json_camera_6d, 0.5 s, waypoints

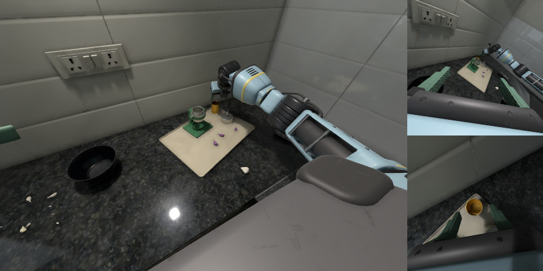R 80 -210 777, -13 26 96, 97 -16 17, 65. L -325 -7 216, 44 -39 81, 89 10 -44, 110. Base. Head -27 45. Camera 514, 0 -71 -71
{"right": {"position": [0.080, -0.210, 0.777], "rotation": [-0.196, -0.953, 0.231, 0.973, -0.159, 0.170], "gripper": 0.065}, "left": {"position": [-0.325, -0.007, 0.216], "rotation": [-0.090, -0.915, -0.393, 0.894, 0.099, -0.437], "gripper": 0.110}, "base": [0.000, 0.000, 0.000], "head": [-0.473, 0.785]}

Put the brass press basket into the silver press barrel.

{"right": {"position": [0.082, -0.209, 0.781], "rotation": [-0.192, -0.954, 0.229, 0.974, -0.158, 0.162], "gripper": 0.065}, "left": {"position": [-0.325, -0.006, 0.216], "rotation": [-0.088, -0.917, -0.388, 0.895, 0.099, -0.436], "gripper": 0.110}, "base": [0.000, 0.000, 0.000], "head": [-0.473, 0.785]}
